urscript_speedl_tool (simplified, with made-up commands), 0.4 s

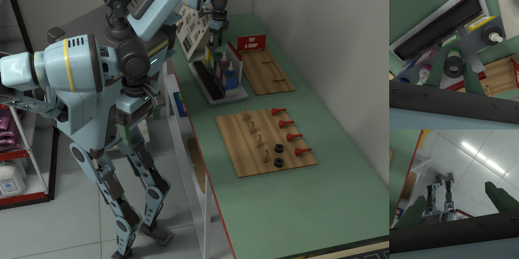R -140 662 747, 0 100 0, -56 0 -83, 110. L 106 899 1623, -1 100 0, 45 0 89, 35. Base. Camera 1091, 0 67 75, 100 0 0

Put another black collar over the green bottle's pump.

right: speedl(in_tool([0.000, 0.000, 0.000, 0.00, 0.00, 0.00]), a=5)
right: rq_move(0)
left: speedl(in_tool([-0.001, -0.001, 0.085, 0.00, 0.00, 0.00]), a=5)
left: rq_move(254)
set_base([0.000, 0.000, 0.000])
